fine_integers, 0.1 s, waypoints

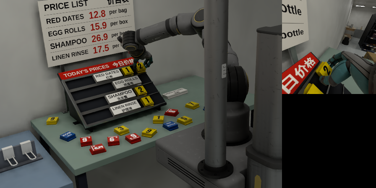R 644 -64 159, 58 0 -82, 1 -100 0, 35, tips 14 15 104, 18 63 105, 4 63 105. Base. Camera -640 706 574, 81 -48 -34, -53 -84 -7
64393,-6446,15922,29917,118,9541,3495,1370,1511,10415,1818,6255,10491,351,6277,10526,0,0,0

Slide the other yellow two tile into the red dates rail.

64341,-1985,15411,29971,-2,9403,2101,1384,2891,10158,1777,5281,10304,359,5715,10329,-25,51,1
